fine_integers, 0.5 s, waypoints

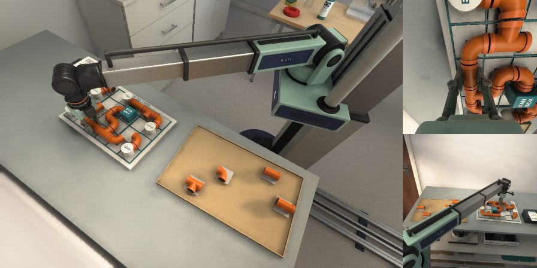R 816 479 41, 0 0 -100, -33 -94 0, 26. Base. Camera 361 837 711, 6 -56 -83, -96 -25 10
81621,47932,4094,-30961,5288,37,2617,0,0,0

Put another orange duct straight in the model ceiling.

81626,47936,4089,-30946,5383,31,4117,-20,5,-1
